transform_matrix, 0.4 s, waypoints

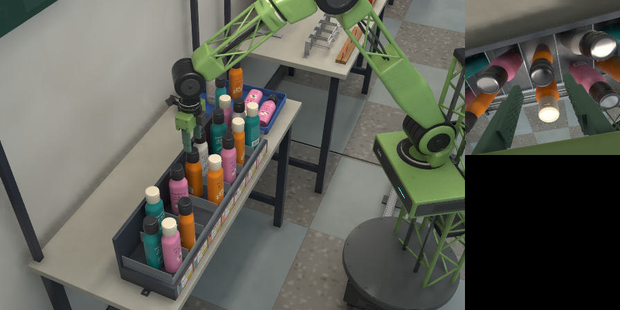R 867 17 279, 0 0 -100, -54 -84 0, 58. Base. Camera 960 1293 1374, -13 -73 -67, -99 17 0
matrix: 0.841 -0.541 -0.005 0.867 -0.541 -0.841 0.000 0.017 -0.004 0.003 -1.000 0.279; gripper: 0.058
base: 0.000 0.000 0.000

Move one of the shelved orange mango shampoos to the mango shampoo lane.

matrix: 0.840 -0.542 0.000 0.870 -0.542 -0.840 -0.002 0.015 0.001 0.002 -1.000 0.230
